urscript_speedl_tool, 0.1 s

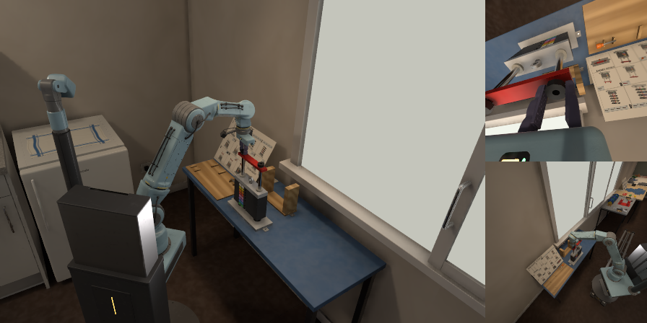R 23 778 1450, 0 100 0, -47 0 88, 28. Base. Camera 1108, 2 50 86, 100 -3 0

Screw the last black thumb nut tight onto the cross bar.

speedl(in_tool([-0.029, -0.002, 0.000, 0.00, 0.00, 2.07]), a=5)
rq_move(255)
set_base([0.000, 0.000, 0.00])
